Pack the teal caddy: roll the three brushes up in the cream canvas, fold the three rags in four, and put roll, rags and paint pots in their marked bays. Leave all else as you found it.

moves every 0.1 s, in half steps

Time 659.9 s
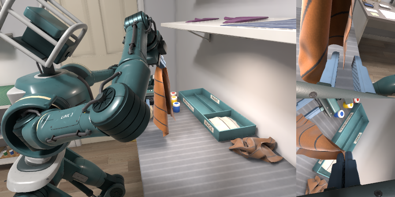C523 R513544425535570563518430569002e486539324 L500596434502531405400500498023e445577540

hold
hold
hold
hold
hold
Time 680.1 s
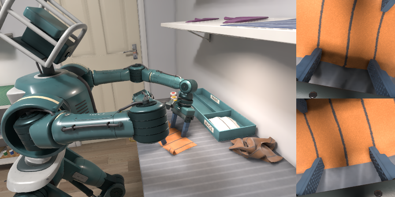C523 R506626424528595513542500409078e497557344 L526625435475596488459500591079e482567490

hold
hold
L500502500497500505500
L500496500493500512500
L502494501491500517500
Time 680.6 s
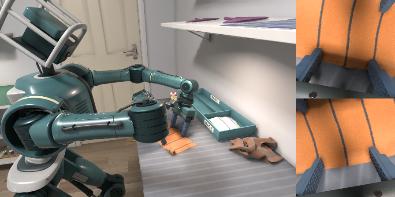C523 R506626424528595512542499409078e497557345 L526625435471595487459500591079e483568489

L502496501490500522500
L502502501494500514500
L502508499497500505500
L500510500
L500510500e500496500
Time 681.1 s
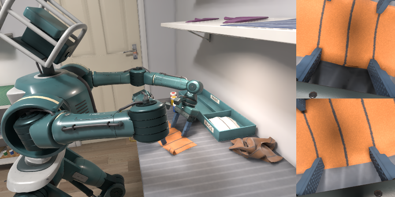C523 R506626424528595512542499409078e497557345 L526624435461590482459500591079e484570485

L500512500
hold
hold
R500508500501500502490 L500510500500500500490
R500508500501500502490 L500510500500500500490
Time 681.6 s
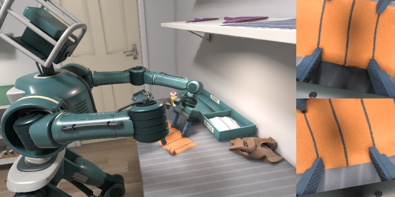C523 R506626424529595512542499409074e497557345 L526624435461590483459500591074e484569484

R501508502502500501490 L500510500500500500490
hold
hold
hold
R498508501501500504490 L500510500500500500490
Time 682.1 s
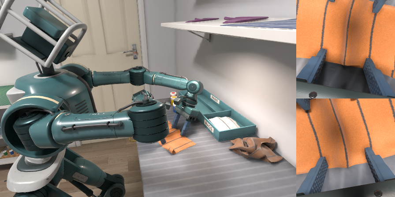C523 R506626424529595512542499409064e497557345 L526624435461590482459500591064e484569484

R498508501501500504490 L500510500500500500490
R499508502501498502494 L500510500500500500495
hold
R499508502502500501500
hold
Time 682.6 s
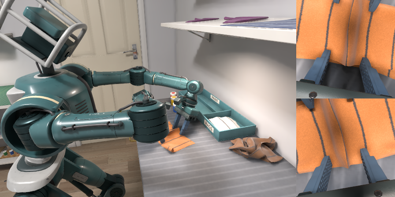C523 R506626424528595513542499409050e497557345 L526624435461590482459500591051e484569484

R500508500501500502490 L500510500499500498490
R500508500501500502490 L500508500499500498490
R499508502501500502495 L502508499500500500494
L502508499
hold
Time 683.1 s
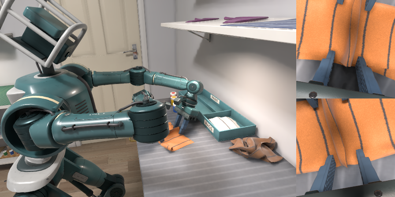C523 R506626424528595512542499409037e497557345 L526624435461590483459500591036e484569484

hold
R498508501501500502490 L500508500500498500490
R498508501501500502490 L500508500500498500490
R500508500501500502495 L500508500500500500495
hold
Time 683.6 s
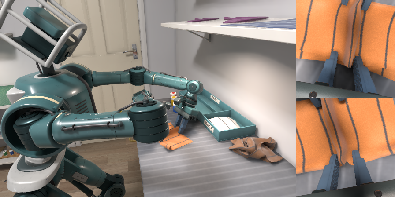C523 R506626424528595513542499409023e497557345 L526624435461590482458500591025e484569485

hold
hold
R500508500501498502490 L500508500500500500490
R500508500501498502490 L500508500500500500490
R498508501500500500495 L500508500500500500495
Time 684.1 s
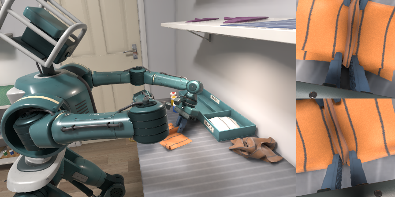C523 R506626424528595513543500410014e497557344 L526624435461590482458500591014e484569485

hold
R498508501501500502500
hold
R498508501501500502495 L501506502500500500495
R498508501501500502495 L501506502500500500495
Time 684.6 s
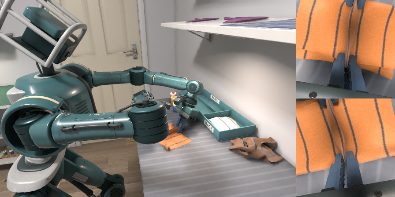C523 R506626424528595513542500409006e497557344 L526624435461590482458500591006e484569485

hold
hold
hold
L501506502500500500490
hold
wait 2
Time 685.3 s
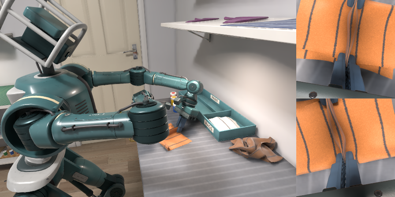C523 R506626424528595513542500409004e497557344 L526624435461590482459501591004e484569485

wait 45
R500500500 L502498499501498498500
R500492500498498501500e499488502 L502492499
R498484501e498484501 L502484501501498498500
R498480501500498500500e498486499 L501482502
R498482501 L500482500501498498500
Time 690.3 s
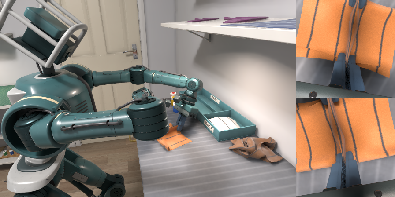C523 R506623425528595513543500410004e497554344 L526622435462591482458500591004e483568486

R500482500500498500500 L502482499
R499476498 L502476501500498500500
R499470498 L500470500500498500500
R500466500501498502500 L501466502
R500466500 L501466502500498500500
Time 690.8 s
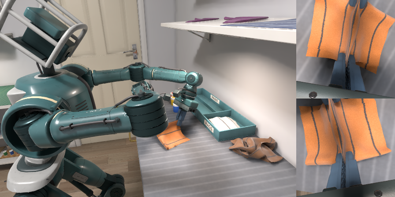C523 R506616424527595514544500410004e496551343 L526614435463591482456500590004e483564487

R499466498500498500500 L501466502
R499468498 L500468500500498500500
R498466501 L500468500
R500466500498498501500 L502466501500498500500e498476499
R499468498 L502466501
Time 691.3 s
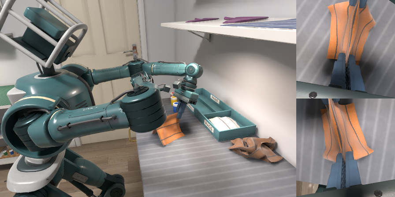C523 R506606424527595514546500411003e495547342 L526605435463591481455500589004e483560487

R500470500500498500500 L500468500
R499482498 L500482500
hold
R500500500
hold
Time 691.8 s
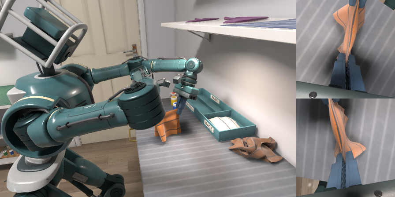C523 R506602424527595514546500411003e494545341 L526601435463591481455500589004e483557486

R498500501
hold
hold
hold
hold
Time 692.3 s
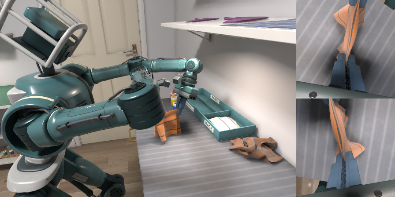C523 R506602424527595514546500411003e494545342 L526601435463591481455500589004e483557486

hold
R508496498498490499500 L503496503499488496500
R515492495497480497500e495492491 L504492507496480495500
R517492495496478495500 L505490509494478495500
R517492495494478495500 L504490507494476495500
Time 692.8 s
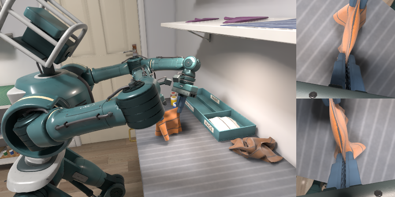C523 R508601424528595515556497417003e494544340 L527600436468591475445504583004e482557492

R517492495494478495500 L504492507496476495500
R517492495496478495500 L505492509494478495500
R517492495496476495500 L505492509494478495500
R520492496494476495500 L504492507494476495500
R518492497494478495500 L504490507494476495500e488490531
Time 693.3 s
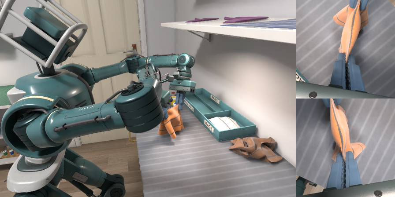C523 R513599422528594517573490432003e493544338 L528598438479591465428510569004e478557502

R517492495496478495500 L505490509494478495500
R517492495496478495500 L505492509496478495500
R517492495494478495500 L505492509497476497500
R517492495494478495500 L505492509495476497500
R519492494496478493500 L505492509494478495500
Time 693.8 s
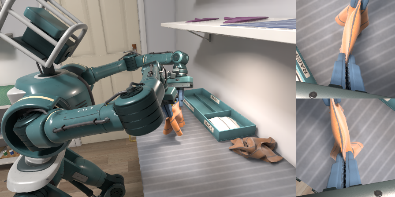C523 R518596421528594519585484450003e493545336 L530595441492590458415516551004e474556510

R524490497497480490500 L511492507495480491500
R529488500497480488500 L516488506496480487500
R531488499496482487500 L518488505496480487500
R531490499496482487500e498492499 L518488503496482487500
R532490501496482487500 L518488503496482487500
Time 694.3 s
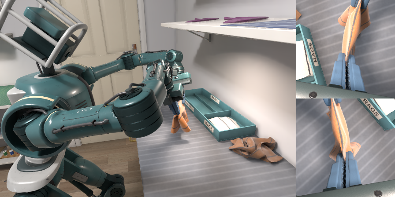C523 R526593420534591521591474467003e492545335 L533592442509588454410527533004e471555516

R532488501496482487500 L516488506498480486500
R532488501496482487500 L516490506496480487500
R531488499498482486500 L518490505496482487500e486486515
R531490499498482486500 L518488503496482487500e487484512
R531488499496480487500 L516486504496482487500e489492512
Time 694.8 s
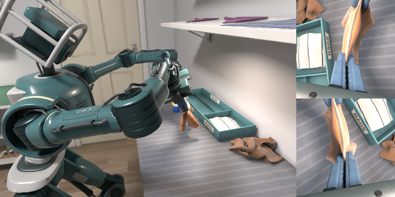C523 R534590421542587525591461484003e492545334 L538589443529584455410540516004e467552520

R532488501495482485500 L516488506496482487500
R534488502497482484500 L519488507496482487500
R538492501499484488500 L525490505499482488500
R542494502500486487500 L530496504501484489500
R545496505500486487500 L535498504501486489500
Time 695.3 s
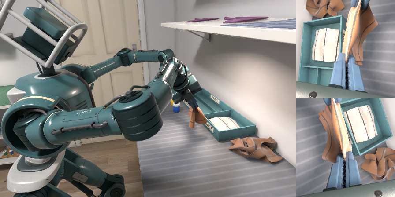C523 R543588421547583530587451499003e492547334 L544587444544579458413549501004e466551521

R545496505501486489500 L533496505500486487500
R543496506501488489500e504506505 L533496505500486487500
R543496504500488487500e504506505 L533496505501486489500
R545496503500486487500e504508505 L535496504501486489500
R545496503501488489500 L535496504500488487500
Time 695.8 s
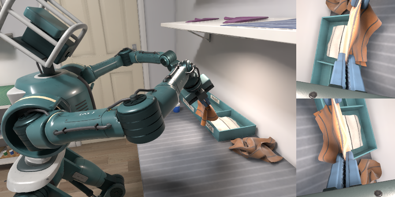C523 R555587422551578537581442510003e494549335 L553586446558574466419558491004e468550518

R543498506501492489500 L535498506501492489500
R540500507502496491500 L538502508502496491500
R539504505502500493500 L540504507502498493500
R541504505502500491500 L540504507502498493500e510500485
R542502506502500491500 L540504507500498492500
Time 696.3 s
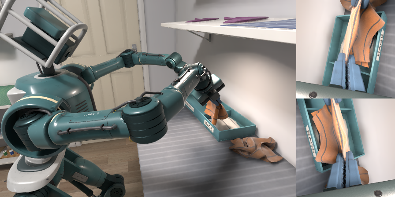C523 R568587424556572541574435513003e496552340 L564586447566569470425565488004e471551514

R541502505502500493500 L539502505500498492500
R541502505502500493500 L540504507502498493500
R541502505502500491500 L540502507502500493500
R539504505502498491500 L540502507502500491500
R539504505500500494500 L540504507502498491500
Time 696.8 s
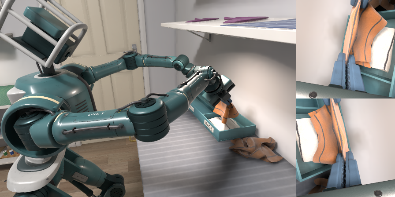C523 R578588426560568542570430513003e497556345 L574587449570565471430570488004e475554509

R533504505501500496500 L531506505
R524508503501500496500 L523508506
R520508503 L520508504499500498500
R520508503 L520508504499500496500
R520508503499500498500 L520508504
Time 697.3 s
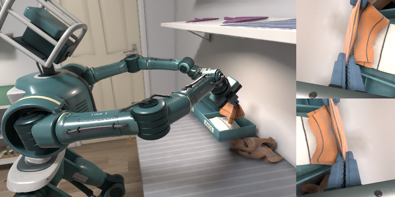C523 R587590427562566543568428513003e499558351 L582589450573562471433573488004e477557505

R521508502 L520508504501498498500
R521508502501502498500 L520508504
R520508503501502498500 L521508506501500498500
R520508503 L520508504
R520508503499500498500 L518508505
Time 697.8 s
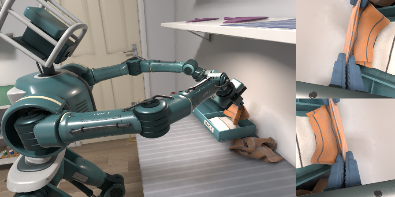C523 R592592428563565543567426512003e499561357 L587591451574561472434574488004e479560500

R513504500 L511506503
hold
hold
hold
hold
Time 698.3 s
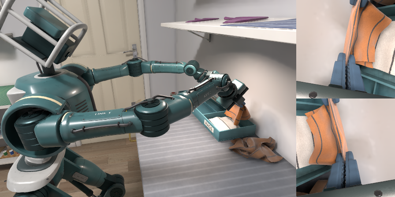C523 R594593428564564543566426512003e499562358 L589592451574561472434574488004e480561499

hold
hold
hold
hold
hold
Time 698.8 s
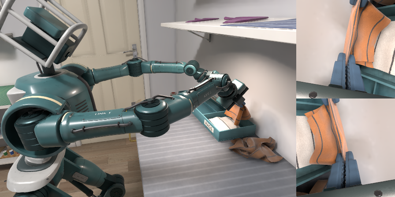C523 R594593428564564543566426512003e499562358 L589592451574561472434574488004e480561499

hold
hold
hold
hold
hold
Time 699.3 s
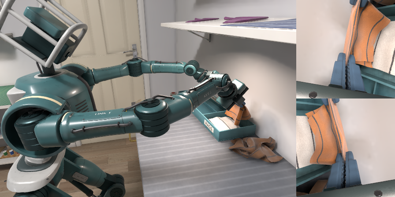C523 R594593428564564543566426512003e499562358 L589592451574561472434574488004e480561499

hold
hold
hold
R508502500502500493500e498500494 L507500502502498491500
R515502500502500485500e500502492 L515500502502500485500
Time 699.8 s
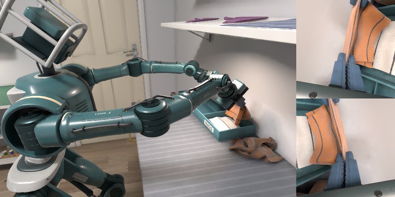C523 R594593428565563543565425512003e499562358 L590592451575559472436576488004e480561499

R516502497503500482500e501504489 L517502501504500484500
R516504497504500484500 L516502499504500484500e499502498
R516502497504502484500 L515502500504500484500
R516500499504502484500 L515500502503498482500
R516504499502500485500 L515502502503498482500
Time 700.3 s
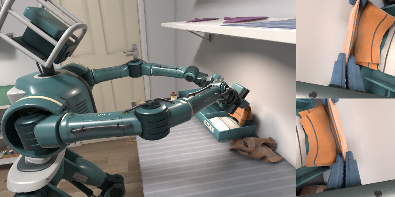C523 R599593428574550544552415509003e499563357 L594593451584548474448585490004e480563498

R514504498502500485500 L515504500502500485500
R508506498 L511506501502500491500
R504510499 L504510501
R502512499 L502512501
R502514499 L502514499
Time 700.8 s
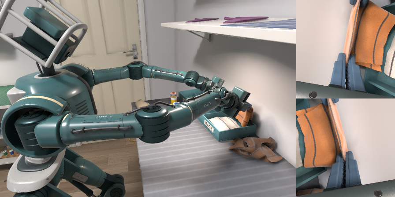C523 R601596428577545545546412509003e499566357 L597595451587542474454589492004e481565497

R503514497 L502514499
R502512499 L500512500
R500506500 L501506502
R500502500 L501502502
hold
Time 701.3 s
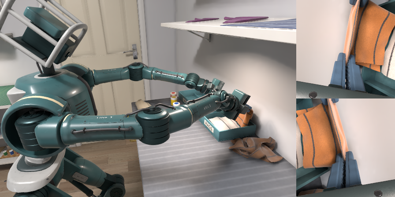C523 R601598428577545545546412509003e499567357 L597597451587543474454588491004e481566497

hold
hold
hold
hold
hold
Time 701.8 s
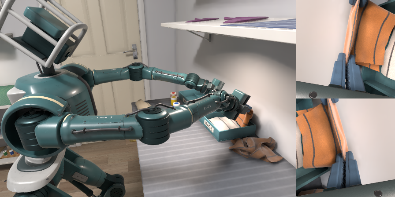C523 R601598428577545545547412509003e499567357 L597597451587543474454588492004e481566497

hold
hold
R491504497501500502500 L490502501499500502500
R480508496499500504500 L480506497499500504500
R475508495498500507500 L476508497500500506500
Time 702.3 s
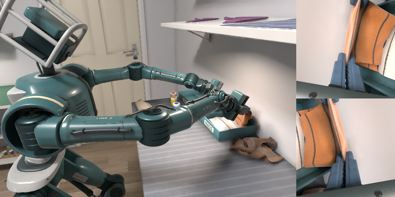C523 R599599427576546545548413509003e499567355 L595598450586544474453588491004e480566499

R476508497498500507500 L477510499498500509500
R475510495498500509500 L474510497497500511500
R474512495498500513500 L472512496497500511500
R471512494498500513500 L471512494498500513500e493488512
R471514494498500513500 L472512496498500513500e495486512
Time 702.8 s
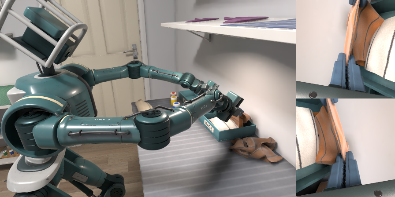C523 R592602426571554544556418510003e499566350 L587601449581552473444582490004e478565503

R471516494496500516500 L472514496498500513500
R474518495496500516500 L474520495496500516500
R474522497496500516500 L475522495497500518500
R476522497496500516500 L476520497498500515500
R478520496496498516500 L479520498498500513500
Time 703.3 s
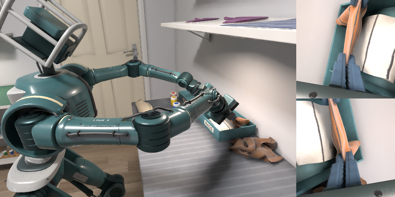C523 R584607425563565542567427512003e498565347 L580606448573562472433573488004e477564506

R482520497498498515500 L480520497498500513500
R485520498498500513500 L482522497498500515500
R485520498498500513500 L485520498498500513500
R489518499497500511500 L489518499497500511500
R493516498498500509500 L494514500498500509500
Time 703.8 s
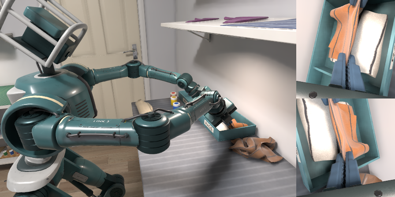C523 R580612425554574541576437514003e499566348 L576612448565570470424564486004e477565506

R495514497498500507500 L495514497498500507500
R495514497497500505500 L495514497498500507500
R498508499499500502500
hold
L500500500
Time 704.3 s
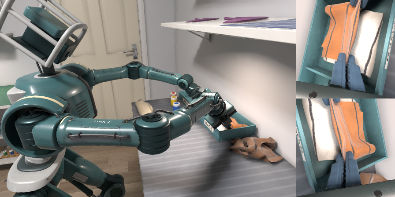C523 R579615424551576540578440515003e499567349 L575614447562573469422560486004e477566505

R500500500
R500500500500500500505 L500500500500500500510
L500500500500500500505
R500498500500500500510 L500498500500500500506
hold
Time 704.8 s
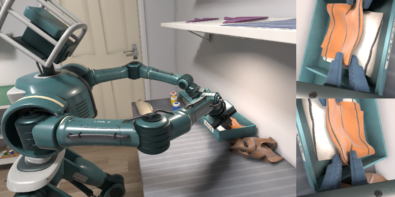C523 R579615424551576540578440515015e499567348 L575614447562573469422561486015e478566505

R498496501 L498496501
R494490500 L494490500
R489484497 L489484499
R487480498 L486482496
R487482498e496482487 L486480496
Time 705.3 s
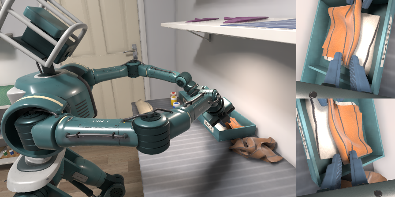C523 R577611424551576540578440515015e498565346 L572611447562573469422561486015e477565507

R487482498 L487480498e498482507
R487480498501500502503 L487480498500500500503
R485480498 L486480496501500502500
R484478496499500502500 L484478496
R482476497499500502500 L484476496499500502500
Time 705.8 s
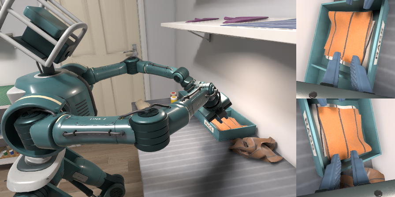C523 R573606423550577540579441515018e498561343 L569605446561573470421560486018e475560509

R483476499501500504500 L482476497499500504500
R485478498499500504500 L485476498499500504500
R486476494499502504510 L485476500501500504509
R490472480494512508500 L493474506505496511500
R498468465489522512512 L500470515512492519512
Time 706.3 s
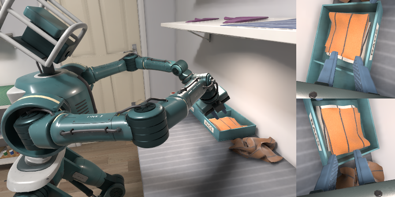C523 R569598420548581535583446511033e497557341 L565598447556578473417554485032e474556510

R501466460486526515500 L504468520515490523500
R500466458484526515508 L504468522515490523508
R498466459486526515500 L504470520515490523500
R499468461487524514500 L503470518513490521500
R501480475492516509500 L501480512508494514500
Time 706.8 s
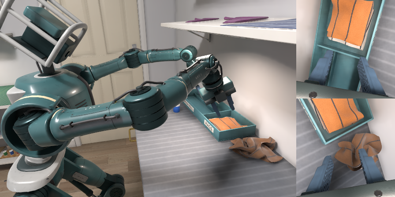C523 R569590409543589514590457498044e496548345 L566590452541590487410539484044e479549498

hold
hold
hold
hold
R504504478501498498500 L473504508491502498500e484498544
R508506456504496493500e490502453 L446506516483506499500e465502586
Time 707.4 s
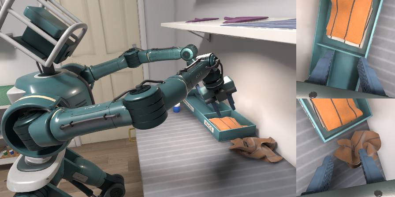C523 R570589406543589513590457496044e496548344 L564589453540591487409537483044e478548500

R509506447504494493500 L435506519479508498500e456510597
R509506447504494493500 L434506515477508499500e453516589
R511508447506494492500 L434508517477508500500
R512508449506494492500 L434506517477510500500
R512506455504494493500 L428502519472510504500
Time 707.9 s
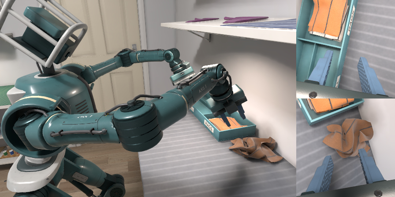C523 R572591392549585519587451499044e492551329 L546591458539586466408535483044e465553523

R511506459505494494500 L424498518467508510500
R511506461505494494500 L422498519468506512500
R511506461505494494500 L422498519468506512500e433530555
R510506462505494494500 L421498521466508512500e429524550
R511508461502494493500 L421496521466508512500e430526544
